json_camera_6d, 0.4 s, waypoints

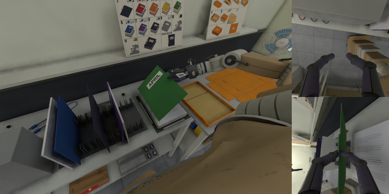R 138 -107 625, -88 23 43, 48 41 77, 0, tips 0 -7 145, 0 5 144. L -509 240 128, 0 70 72, 80 -43 42, 30, tips 0 24 146, 0 -23 147. Base. Head -37 46. Camera 606, 0 -69 -72
{"right": {"position": [0.138, -0.107, 0.625], "rotation": [0.001, -0.883, 0.470, 0.481, 0.413, 0.773], "gripper": 0.000, "thumb": [0.000, -0.007, 0.145], "index": [0.000, 0.005, 0.144]}, "left": {"position": [-0.509, 0.240, 0.128], "rotation": [-0.596, -0.577, 0.559, 0.803, -0.427, 0.415], "gripper": 0.030, "thumb": [0.000, 0.024, 0.146], "index": [0.000, -0.023, 0.147]}, "base": [0.000, 0.000, 0.000], "head": [-0.638, 0.801]}

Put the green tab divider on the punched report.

{"right": {"position": [0.190, -0.047, 0.723], "rotation": [0.014, -0.853, 0.522, 0.443, 0.474, 0.761], "gripper": 0.000, "thumb": [0.000, 0.013, 0.133], "index": [0.000, -0.022, 0.127]}, "left": {"position": [-0.509, 0.240, 0.128], "rotation": [-0.596, -0.577, 0.559, 0.803, -0.428, 0.415], "gripper": 0.030, "thumb": [0.000, 0.024, 0.146], "index": [0.000, -0.023, 0.147]}, "base": [0.000, 0.000, 0.000], "head": [-0.636, 0.800]}
